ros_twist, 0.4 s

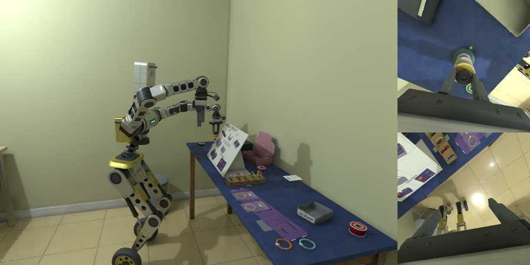R 475 -259 362, 0 0 -100, 0 -100 0, 110. L 503 453 145, 0 0 -100, -76 -65 0, 35. Base. Camera 644 -1459 589, -14 96 -23, 99 15 1

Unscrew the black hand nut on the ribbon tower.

right_twist: {linear: {x: 0.000, y: 0.000, z: 0.000}, angular: {x: 0.00, y: 0.00, z: 0.00}}
right_gripper: {position: 0.110}
left_twist: {linear: {x: 0.001, y: 0.001, z: 0.003}, angular: {x: 0.01, y: 0.00, z: 2.22}}
left_gripper: {position: 0.021}
cmd_vel: {linear: {x: 0.000, y: 0.000}, angular: {z: 0.000}}
